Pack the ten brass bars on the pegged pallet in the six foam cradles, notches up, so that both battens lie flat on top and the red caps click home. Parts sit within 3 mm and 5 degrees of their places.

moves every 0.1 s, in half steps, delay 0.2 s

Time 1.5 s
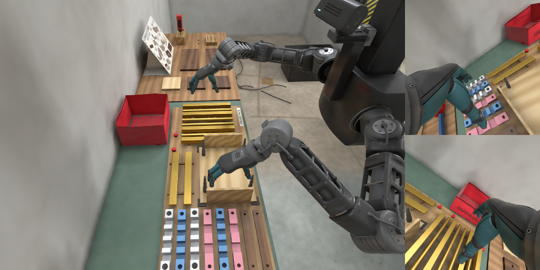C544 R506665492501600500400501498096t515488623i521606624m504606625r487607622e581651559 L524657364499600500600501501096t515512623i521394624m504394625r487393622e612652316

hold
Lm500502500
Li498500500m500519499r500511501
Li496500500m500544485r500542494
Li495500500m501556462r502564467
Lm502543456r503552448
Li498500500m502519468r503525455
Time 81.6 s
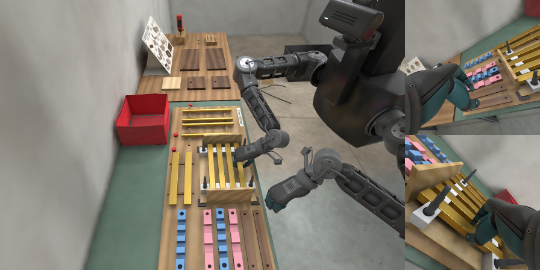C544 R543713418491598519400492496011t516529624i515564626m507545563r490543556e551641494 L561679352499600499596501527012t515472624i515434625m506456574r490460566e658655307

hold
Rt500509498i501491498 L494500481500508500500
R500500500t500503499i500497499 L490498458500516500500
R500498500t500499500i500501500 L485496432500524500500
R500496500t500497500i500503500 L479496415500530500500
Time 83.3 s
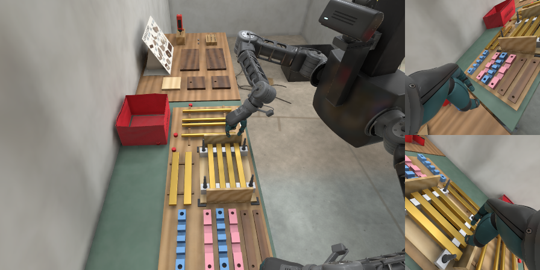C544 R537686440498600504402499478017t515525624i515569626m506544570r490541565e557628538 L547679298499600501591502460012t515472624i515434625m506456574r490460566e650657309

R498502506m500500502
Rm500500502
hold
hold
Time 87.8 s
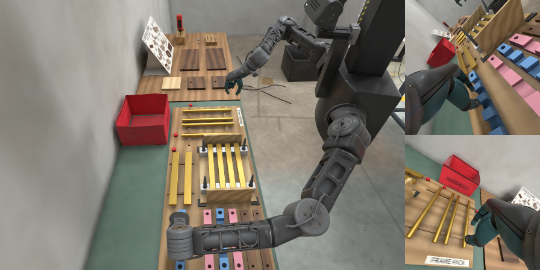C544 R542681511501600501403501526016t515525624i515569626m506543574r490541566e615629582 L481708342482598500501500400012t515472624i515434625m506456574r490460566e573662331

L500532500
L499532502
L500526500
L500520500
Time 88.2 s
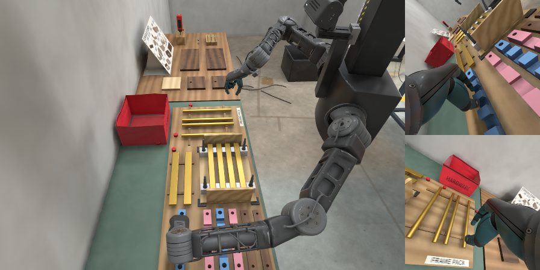C544 R542681511501600501403501526016t515525624i515569626m506543574r490541566e615629582 L481714341483599500501501400012t515472624i515434625m506456574r490460566e573664332

hold
hold
hold
Lt500496500i500505500
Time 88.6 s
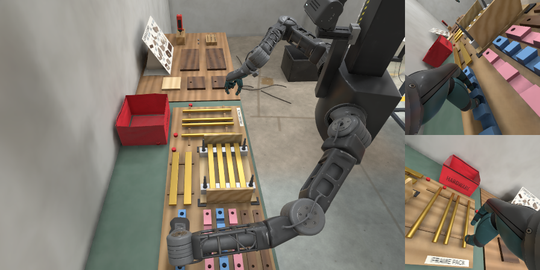C544 R542681511501600501403501526016t515525624i515569626m506543574r490541566e615629582 L481717341483598500501501400011t515472624i515435625m506456574r490460566e572665333

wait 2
Lt500499500
Lt500495499i501506498m500500499r500500499
Lt501491497i502510496m500500497r500500497
Lt501489496i502511496
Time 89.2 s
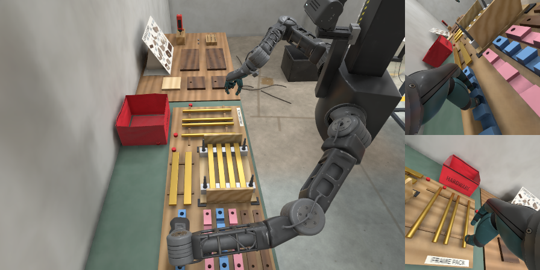C544 R542681511501600501403501526016t515525624i515569626m506543574r490541566e615629582 L481717341483598500501501400008t515470624i515437626m506456574r490460566e572665333

Lt501488497i502511497m500500497r500500497
Lm500500497r500500497
L500500500m500500497
Lm500500497r500500497
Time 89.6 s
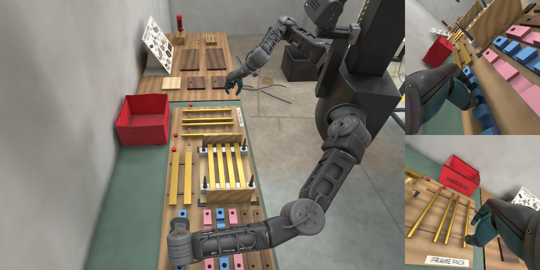C544 R542681511501600501403501526016t515525624i515569626m506543574r490541566e615629582 L481717341483598500501500400006t515469624i516439625m506456571r490460562e572665333

hold
Lm500500497r500499497
hold
L500492500
L500478500m500500497r500499498
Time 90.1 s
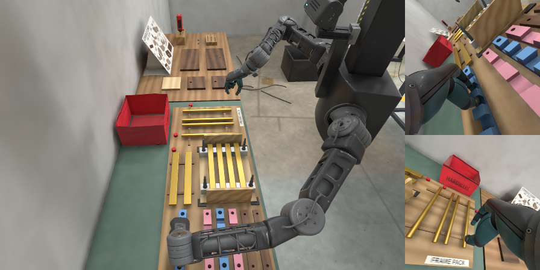C544 R542681511501600501403501526016t515525624i515569626m506543574r490541566e615629582 L481717341483598500501501400006t515469624i516439625m506456567r490459558e572665333

L500452500500496500500
L499424502500492500500e514468480
L504408508500482500500
L509404521500472500500
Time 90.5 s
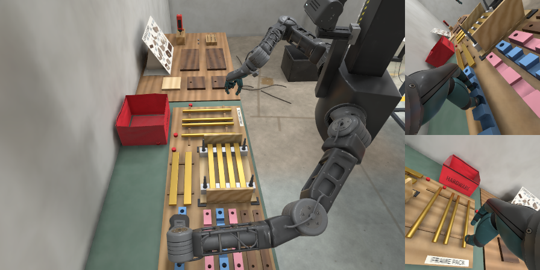C544 R542681511501600501403501526016t515525624i515569626m506543574r490541566e615629582 L481712342483599500502501400006t515469624i516439625m506456564r490458556e573664332

L519414541500464500500
L526428561502462501500
L532448578502462501500
L537468589502462501500
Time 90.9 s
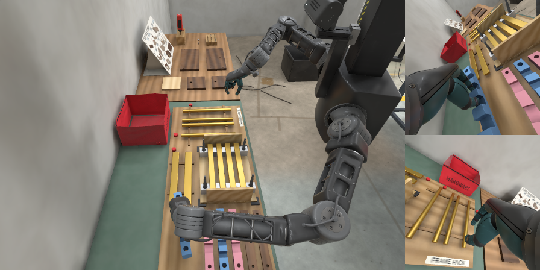C544 R542681511501600500403501526016t515525624i515569626m506543574r490541566e615629582 L483692346483598496522500402006t515469624i516439625m506456563r490458556e581655324

L540482592502464501500
L541490595502464501500
L539492594502462501500
L539492594503462499500
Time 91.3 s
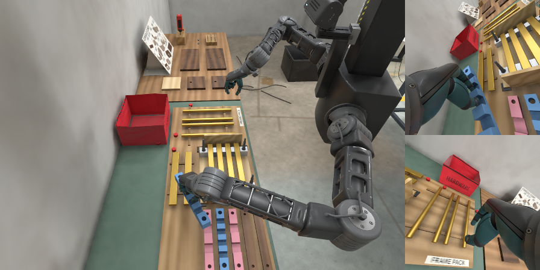C544 R542681511501600500403501526016t515525624i515569626m506543574r490541566e615629582 L492684366484598491551500414006t515469624i516439625m506456563r490458556e592644317

L539492594503462499500
L539492596500462500500
L539492594500462500500t502489497m500499499r500499500
L538492593502462501500e442560534
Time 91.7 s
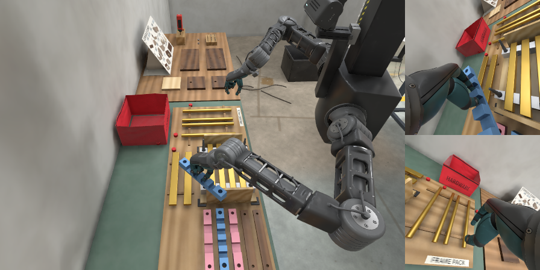C544 R542681511501600501403501526016t515525624i515569626m506543574r490541566e615629582 L502682387487598488573501431006t515469624i516439625m506456563r490458556e593643317

L538492593502462501500e428566550
L538492593501462498500e414566568
L539492594501462498500
L539492594500462500500
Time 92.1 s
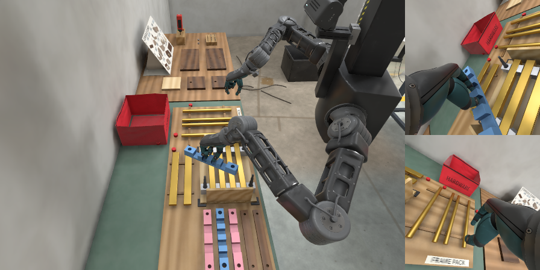C544 R542681511502600501403501526016t515525624i515569626m506543574r490541566e615629582 L510681407491599485589502455007t516469624i516439625m507455562r490457556e581655324

L539494594498462499500
L539498594498462499500e415510611
L538508591498464499500e427480598
L534522581500470500500e441448578
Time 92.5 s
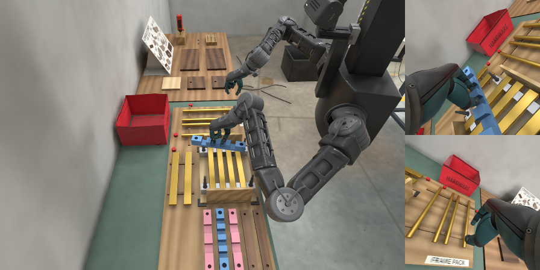C544 R542681511501600501403501526016t515525624i515569626m506543574r490541566e615629582 L520679427496599484598501482007t516469624i516439625m507455562r490457556e563668344

L525528559500480500500e460442549
L514526526e482460519
L505518508e496486505
hold
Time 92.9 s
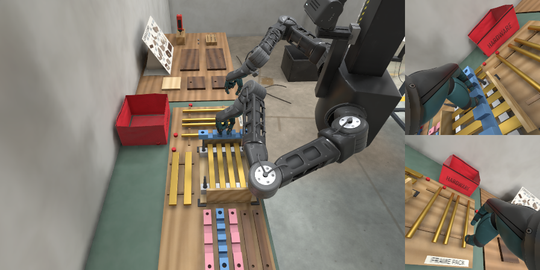C544 R542681512501600501403501526016t515525624i515569626m506543574r490541566e615628582 L526683441498599483600502500007t516469624i516439625m507455562r490457556e550659361

hold
hold
hold
L500506496
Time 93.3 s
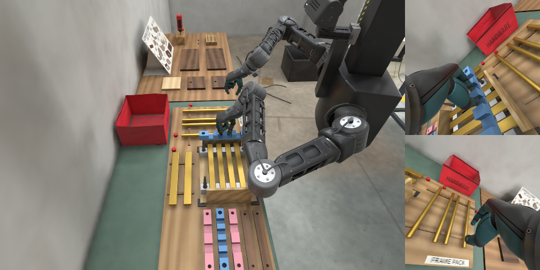C544 R542681511501600501403501526016t515525624i515569626m506543574r490541566e615629582 L526685442499599483600501501007t516469624i516439625m507455562r490457556e549657361

L500516496e503492493
L501532498e502488488
L501546498500498500500e504500491
L500556500502498501500
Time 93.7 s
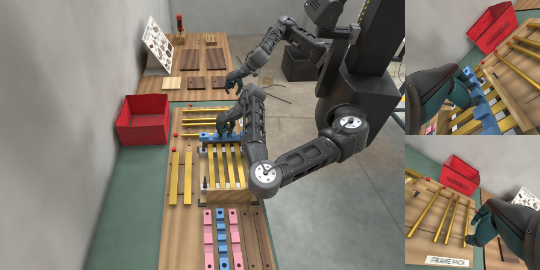C544 R542681511501600501403501526016t515525624i515569626m506543574r490541566e615629582 L526687442499599483600501501007t516469624i516439625m507455562r490457556e550657360

L500560500
L501552498
L500538500
L500526500
